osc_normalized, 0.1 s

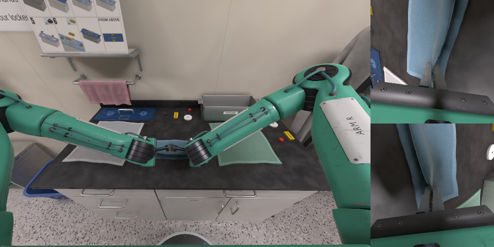R 500 -42 30, 57 1 -82, 82 -1 57, 4. L 499 147 31, 56 0 -83, -83 0 -56, 5. Base. Head 0 41. Camera 140 0 538, 75 0 -66, 0 -100 0

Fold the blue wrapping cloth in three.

[-0.006, 0.003, -0.002, 0.000, 0.000, 0.000, 0.98, 0.000, 0.000, 0.000, 0.000, 0.000, 0.000, 0.88, 0.000, 0.000, 0.000, 0.000, 0.000]
